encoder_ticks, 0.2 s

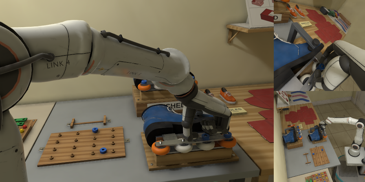R joints 28 -1 112 -38 44 32, 530 -303 92, 0 0 -100, 57 -82 0, 14, tips 25 43 154, 25 93 157, 9 62 105, -14 57 94, -30 55 85. Torso joints 318. Base. Camera -110 -239 516, 90 20 -38, 19 -98 -5
2372,2032,3326,1615,2550,2415,14,25,43,154,25,93,157,9,62,105,-14,57,94,-30,55,85,318,0,0,2048

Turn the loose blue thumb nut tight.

2402,2024,3334,1642,2538,2376,13,24,42,155,24,91,157,8,62,105,-14,57,94,-30,55,85,318,0,0,2048
